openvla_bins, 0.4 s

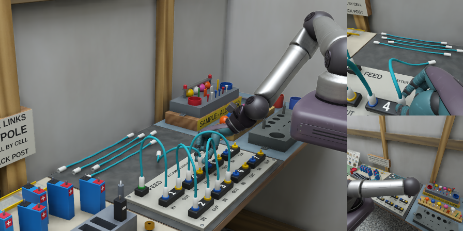R 86 136 1460, -36 93 -10, -78 -24 58, 4, tips 16 33 125, 16 59 127, 7 45 65, -10 42 57, -22 41 52. Base. Camera 714, 3 -94 -35

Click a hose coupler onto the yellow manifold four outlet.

128 136 130 140 131 120 0 128 128 128 128 128 128 128 128 128 128 128 128 128 128 128 128 128 128
